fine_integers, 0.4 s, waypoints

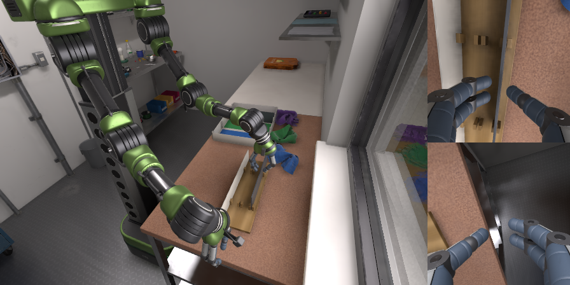R 681 -446 143, 4 -2 -100, -17 -99 1, 26, tips 0 -22 146, 12 21 146, -12 21 146. L 698 -15 111, -9 0 -100, 100 3 -9, 19, tips 0 19 146, 12 -18 147, -12 -18 147. Base. Camera 846 -758 768, -37 74 -57, 91 40 -6
68137,-44608,14263,31145,-2640,643,2584,0,-2202,14562,1151,2093,14646,-1152,2092,14646,69752,-1462,11068,-21403,-22055,1037,1945,0,1875,14575,1152,-1781,14670,-1151,-1779,14668,0,0,0

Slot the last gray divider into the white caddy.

68149,-44620,14251,31144,-2640,642,2618,0,-2230,14618,1151,2054,14697,-1151,2054,14696,69789,-1533,8276,-21405,-22058,1033,1066,0,1325,14575,1151,-1331,14670,-1151,-1329,14668,1,-12,-1
